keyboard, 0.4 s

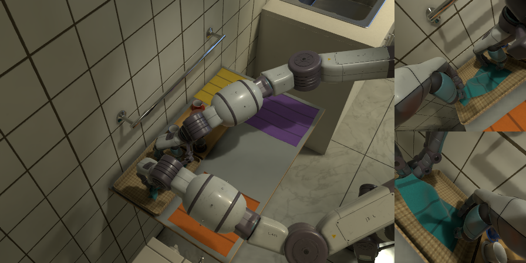R -142 1252 867, 0 100 0, -96 0 29, 35, tips 22 30 153, 30 86 155, 6 86 154. L -186 1176 710, -1 100 1, 73 1 -68, 0, tips 22 -50 151, 29 -70 154, 6 -69 154. Base. Camera 1278, -2 78 63, 100 2 0

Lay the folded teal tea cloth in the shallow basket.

R> d2 w4 e2 L> a9 f21 w1 q1
